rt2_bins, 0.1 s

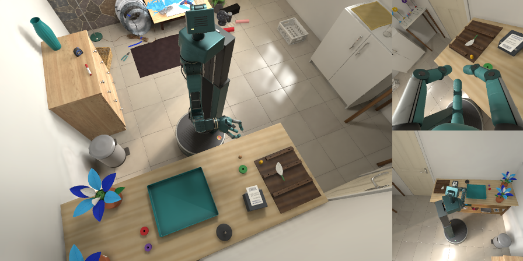R 134 428 347, -46 66 -60, 75 -7 -65, 27, tips 0 -22 152, 19 11 152, -19 11 152. Base. Camera 651 601 1478, -28 -29 -92, -70 71 -1

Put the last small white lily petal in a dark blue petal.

0 128 128 128 128 128 128 208 128 128 128 128 128 128 128 128 128 135 128 135
